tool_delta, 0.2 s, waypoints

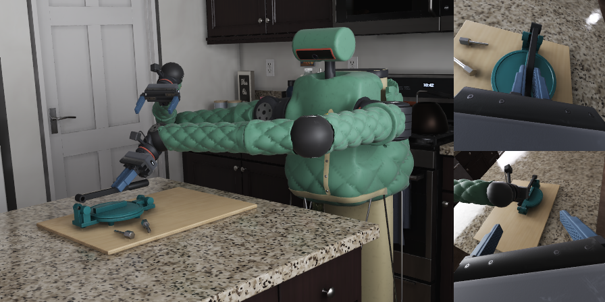R -256 221 2031, -25 51 -82, -96 -2 28, 110. L -336 408 1717, -58 59 -56, -70 0 72, 14. Base. Camera 1427, -1 18 98, 100 4 0

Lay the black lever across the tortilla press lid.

R500500500 L500501500500500500486 B500500500
